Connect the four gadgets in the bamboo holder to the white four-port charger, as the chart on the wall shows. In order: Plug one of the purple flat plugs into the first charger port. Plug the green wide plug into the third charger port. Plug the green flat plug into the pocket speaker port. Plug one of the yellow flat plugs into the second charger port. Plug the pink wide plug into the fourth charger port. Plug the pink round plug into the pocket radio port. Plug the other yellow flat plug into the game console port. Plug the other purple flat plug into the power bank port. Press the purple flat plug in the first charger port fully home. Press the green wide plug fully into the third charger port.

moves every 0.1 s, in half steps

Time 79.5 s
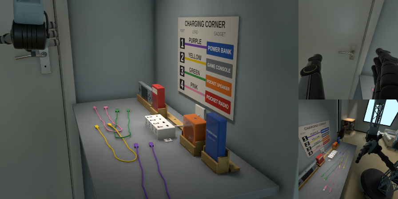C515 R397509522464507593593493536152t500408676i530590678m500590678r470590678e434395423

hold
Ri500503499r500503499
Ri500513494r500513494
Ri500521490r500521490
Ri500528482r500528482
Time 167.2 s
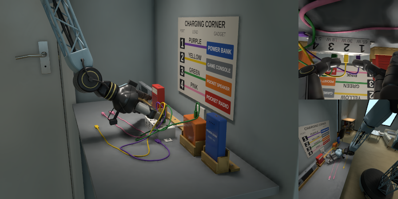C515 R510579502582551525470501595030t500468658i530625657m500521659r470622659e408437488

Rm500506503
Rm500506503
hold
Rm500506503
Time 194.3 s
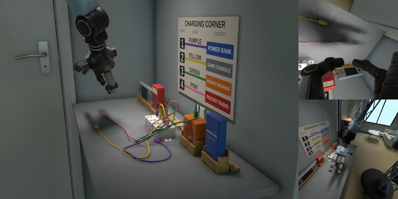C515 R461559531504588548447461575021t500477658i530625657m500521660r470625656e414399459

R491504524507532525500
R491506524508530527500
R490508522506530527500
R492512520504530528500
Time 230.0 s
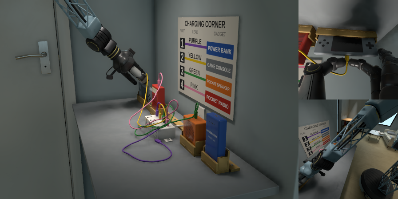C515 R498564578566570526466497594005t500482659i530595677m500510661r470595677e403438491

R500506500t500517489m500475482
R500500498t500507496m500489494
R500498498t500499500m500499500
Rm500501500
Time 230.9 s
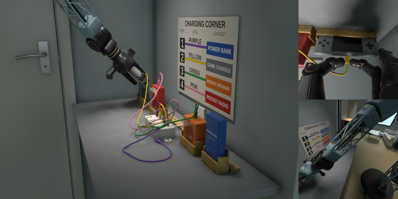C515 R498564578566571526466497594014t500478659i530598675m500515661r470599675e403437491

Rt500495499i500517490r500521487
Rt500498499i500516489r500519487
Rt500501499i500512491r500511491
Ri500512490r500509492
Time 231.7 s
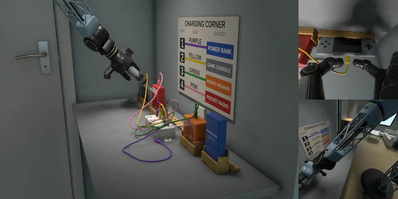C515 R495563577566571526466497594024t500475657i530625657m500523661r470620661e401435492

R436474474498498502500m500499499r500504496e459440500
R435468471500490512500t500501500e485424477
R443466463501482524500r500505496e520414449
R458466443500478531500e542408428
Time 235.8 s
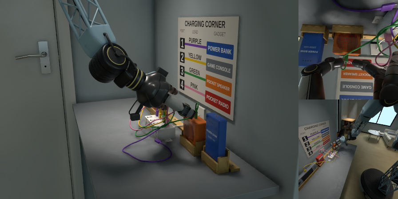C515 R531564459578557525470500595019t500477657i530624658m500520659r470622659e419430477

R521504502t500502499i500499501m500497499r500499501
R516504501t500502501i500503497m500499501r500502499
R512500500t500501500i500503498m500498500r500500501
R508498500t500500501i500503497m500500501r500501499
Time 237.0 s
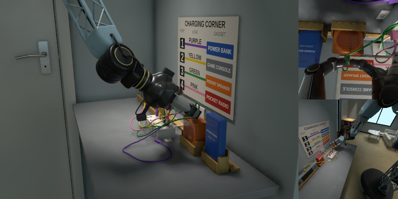C515 R535564459578557525470500595006t500483658i530626656m500513660r470623659e421431476

Rt500498500m500495500
Rt500502499i500498502m500497498r500501499
Rt500505498i500493506m500495497r500497502
Rr500493505
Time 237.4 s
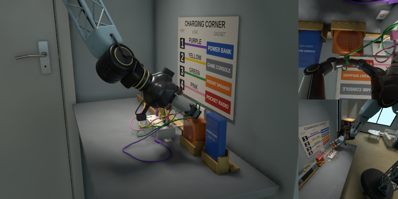C515 R535564459578557525470500595005t500482658i530625657m500511660r470622660e421431476

Ri500493506r500492506
Ri500492506r500495504
Ri500492506
Ri500492506r500501499
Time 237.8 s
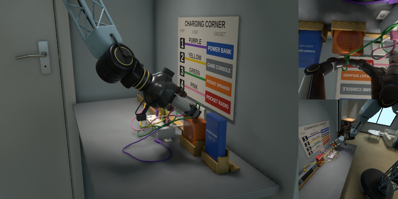C515 R535564459578557525470500595005t500482658i530618663m500511661r470611669e421431476

Ri500492506
hold
Ri500492505
Ri500492505
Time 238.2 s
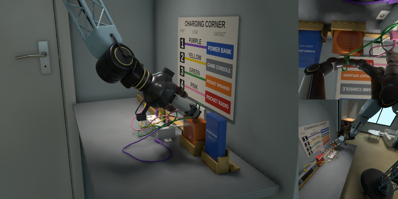C515 R535564459578557525470500595005t500482658i530613666m500511661r470607671e421431476

Ri500492505r500504497
Ri500492505
R500498500i500492505
hold
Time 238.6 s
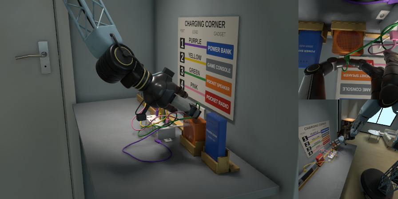C515 R535564459578557525470499595005t500482658i530607670m500511661r470606672e421431476

R500496500
R502494500
hold
hold
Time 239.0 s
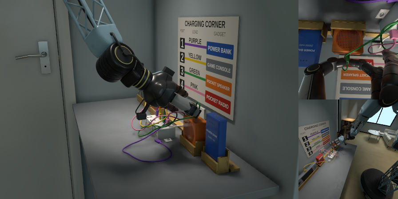C515 R535563460578557525470499595005t500483658i530605672m500511661r470606672e420431475

R500498498
hold
hold
hold
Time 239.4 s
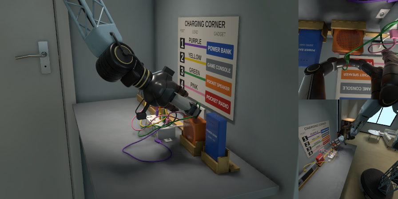C515 R535563459578557525470499595005t500483658i530604672m500511661r470606672e420431476

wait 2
R500504500
R500506500
Re496512509
Ri500497501
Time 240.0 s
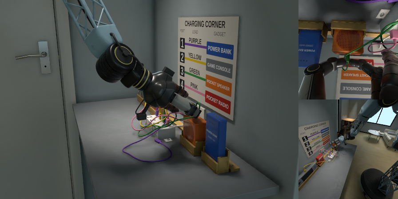C515 R535564459578557525470499595005t500483658i530604672m500511661r470606672e420431476

hold
hold
hold
Rt500506497i500500501m500492495r500506496
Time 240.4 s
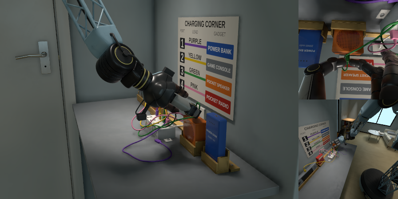C515 R535564459578557525470499595005t500483658i530602673m500511661r470606672e420432477

R500504500t500512494i500502499m500483490r500507495
Rt500518489i500501500m500474482
R500508500t500520488i500497501m500471479r500503498
R500510500t500520487i500495503r500501499
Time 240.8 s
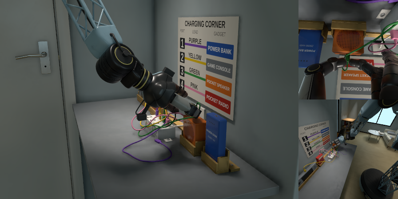C515 R535564459578557525470500595005t500483659i530603672m500512661r470609670e420432477

R498514500i500494503r500500499
R500516500i500493503m500470478r500499501
R500520500i500495502r500495503
Ri500495502r500493504
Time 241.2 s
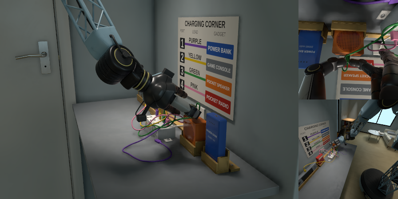C515 R535565459578557525470500595005t500483659i530597675m500512661r470607671e420433477

R500516500498500500500r500496502
Rr500497502
Rr500496502
hold
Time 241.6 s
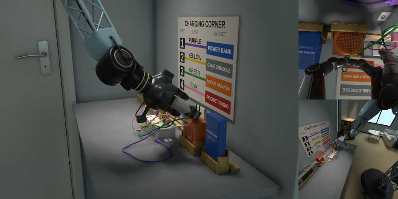C515 R535565459578557525470500595005t500483659i530596675m500512661r470601674e420434477

R500508500r500499501
Rr500499500
hold
R500510500r500501499
Rr500498500
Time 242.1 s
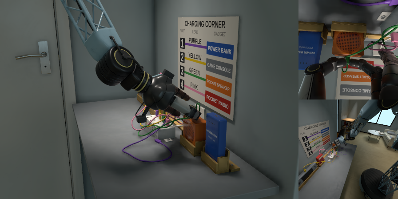C515 R535565459579557525470500595005t500483659i530596675m500511661r470600674e420434477

R500512500r500497501
R500514500
Rr500497501
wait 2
R500508500t500519487i500500501m500472480r500501500
R500502500t500514491i500510495m500480487r500512494
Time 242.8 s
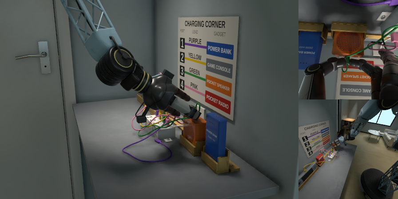C515 R535565459578557525470500595005t500483659i530597675m500511661r470596676e420434477

Rt500503497i500517490m500497496r500517491
Rt500495499i500522485m500508500r500524485
Rt500494499i500521485m500509500r500516489
R498500500t500493500i500519485m500510500r500514489
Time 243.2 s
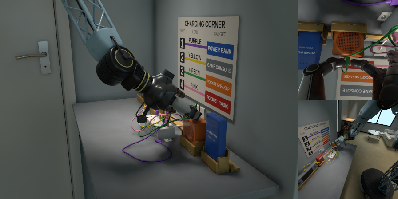C515 R535566459578557524470500595014t500480657i530618662m500518660r470618662e420434477

Rt500494500i500516487m500504500
Ri500513488
Rt500497500m500499500
R498500498
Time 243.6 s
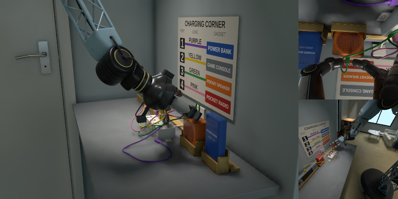C515 R535566459578557524470500595020t500477657i530631651m500520660r470624657e420434477

R487498495i500502497
R474492491t500499501i500501499
R452484483t500501501i500500501
R437476480502500502500t500499500i500499501m500503500
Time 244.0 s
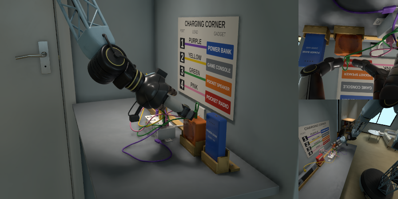C515 R528564457578557524470500596021t500476658i530629653m500520660r470624657e418431478

R441472482509508504500i500498502m500504500
R459474488518516509500t500498500i500499501
R478478490525522511500i500497503
R484482491528524515500i500497503
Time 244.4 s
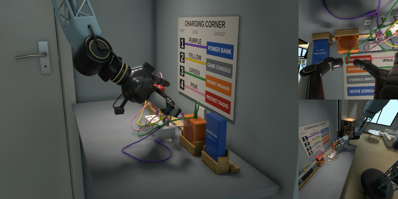C515 R521559454578558523482486597026t500474658i530627654m500524660r470624657e415422475

R485484495530526514500i500497503
R485484495530528514500
R485486497530526514500
R487484495530526514500
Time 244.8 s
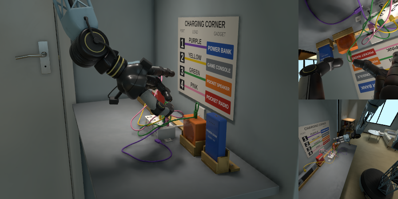C515 R518556454576561521502466594026t500474658i530625657m500524660r470624657e417412467

R486486493528526515500
R485486495528526515500
R485486495529526512500
R485486495529528512500
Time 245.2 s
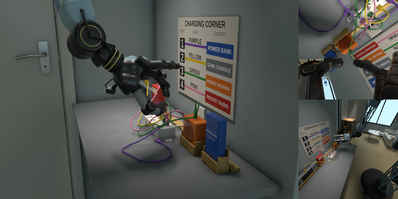C515 R515553453574564519523449583026t500474658i530625657m500524660r470624657e419403459

R487484495527528513500
R487484497528526515500
R487486495530526514500
R486486493530526514500
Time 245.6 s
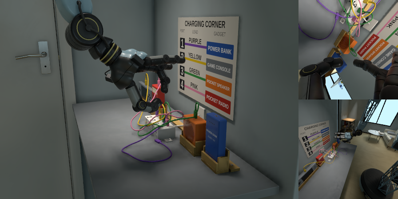C515 R512550452572567518543437565026t500474658i530625657m500524660r470624657e420396450

R484486493527528513500
R486482493527528513500
R488484490527528513500
R491484487527528513500
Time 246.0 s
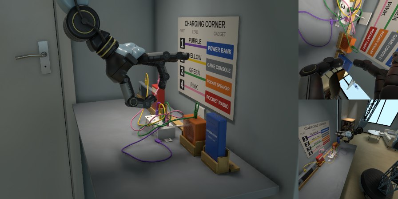C515 R509547450569570517559431542026t500474658i530625657m500524660r470624657e421390441

R493486487527528513500
R501486485527528511500
R507490484527528511500
R513494483527530511500
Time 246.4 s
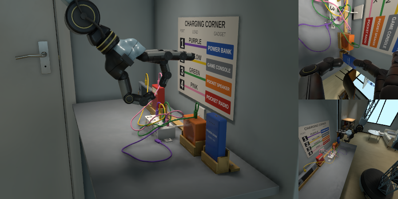C515 R510544447567572516570431516026t500474658i530625657m500524660r470624657e422386431

R515498485527530511500
R517502484527530511500
R518506486527528511500
R518510488527528513500
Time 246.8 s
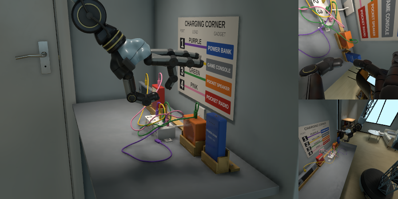C515 R513545444565574516576436488026t500474658i530625657m500524660r470624657e426386422

R514514489527530513500
R510518490525530513500
R509520492525528513500
R507524494525528513500
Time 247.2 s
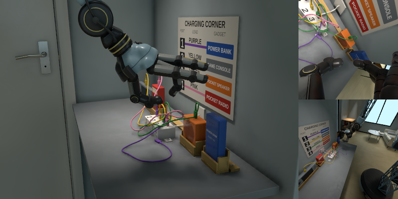C515 R515549443561577516576448462026t500474658i530625657m500524660r470624657e431388414

R505526495527530513500
R502526498525530513500
R500526498525528513500
R500528500526528515500
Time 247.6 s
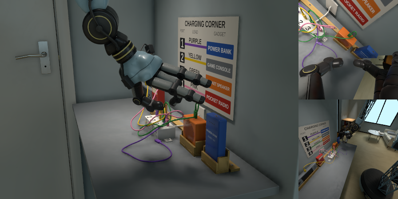C515 R515554442558580518570463438026t500474658i530625657m500524660r470624657e436392406

R502530498528528515500
R502530500526528515500
R500534498526528515500
R500538500525528513500
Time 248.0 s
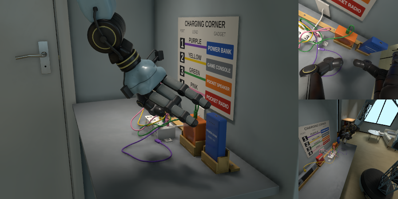C515 R516561442553582521558483420026t500474658i530625657m500524660r470624657e442398397

R500558498521522512500
R500578498516516509500
R498590500509508504500e548584474
R500590500504504501500
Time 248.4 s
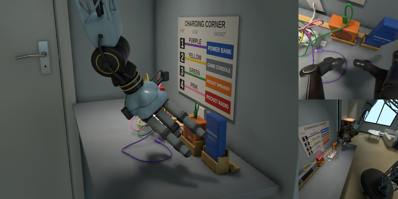C515 R516576442551583524550494414026t500474658i530625657m500524660r470624657e450411389

R498574500
R498554498
R498528498
R498510500
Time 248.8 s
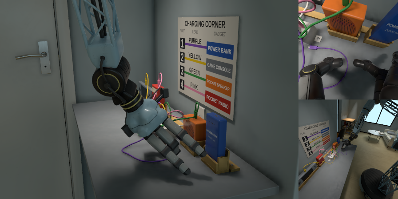C515 R516586442551583524550494414026t500474658i530625657m500524660r470624657e455422388

hold
hold
hold
R502514500
R504530497
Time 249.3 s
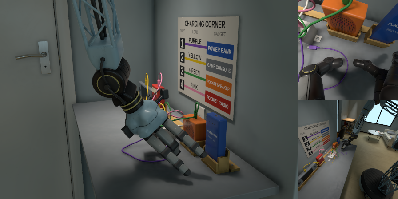C515 R516587442551583524550494414026t500474658i530625657m500524660r470624657e456423388

R504536497
R502526498
R500516500
R498514500500498500500
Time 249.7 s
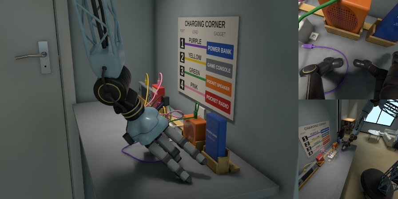C515 R516591442551583523550493414026t500475657i530625657m500524660r470626655e458428388

Rt500501501m500498500
Rt500503501m500495500
R499512496t500503502
R499512496t500503502m500495500
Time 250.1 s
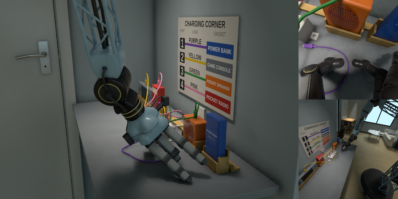C515 R516591442551583524551494414019t500477656i530625657m500520660r470627654e458428388

R499512496500500500500m500495500
Rt500502501m500495500
Rt500503501m500495500
Rm500495500
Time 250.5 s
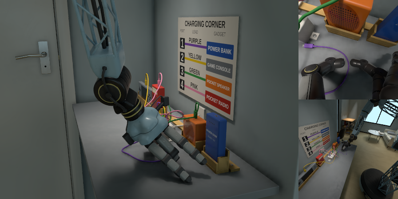C515 R516591442551583524551494414012t500479656i530625657m500514660r470627654e458428389

Rt500503502m500495500
Rt500503502m500495500
Rt500503502m500495500
Rt500504501m500496500
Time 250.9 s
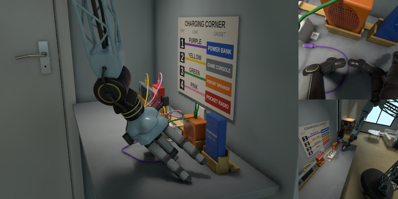C515 R516591442551583524551494414004t500481657i530625657m500509660r470627654e457428389

hold
Rt500504501m500497500
R501512496t500503501m500495500
Rt500503501
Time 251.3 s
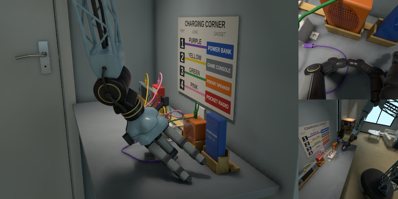C515 R516591442551583523551493414000t500485657i530625657m500506660r470627655e457428389

Rt500504501
hold
Rt500504501
Rt500504501
R501504496
R499492496t500504501
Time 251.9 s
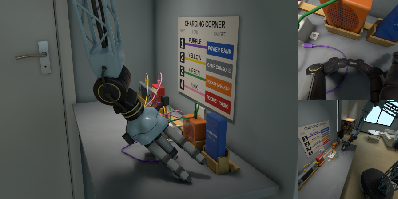C515 R516591442551583523551493414000t500487658i530625657m500505661r470626656e457427389

R488482490502498500500t500501499m500497498
R469476480502494500500t500503498i500496503m500492496r500495504
R453480469500490500500t500505496i500493506m500489493r500493506
R444492465500486500500t500507496i500493506m500487492r500493506
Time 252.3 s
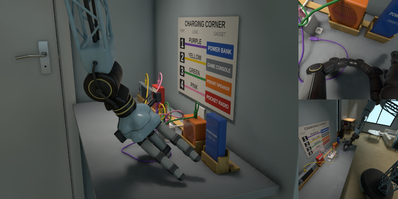C515 R510587438550583526554493416000t500487658i530620660m500505661r470621660e456423383

R441500463500484500500i500492506r500492506
R441500463502484502500t500505498i500492506m500494495r500492506
R441498463502484502500i500492506m500495495r500492506
R439500463500484500500i500492505m500494495r500492505
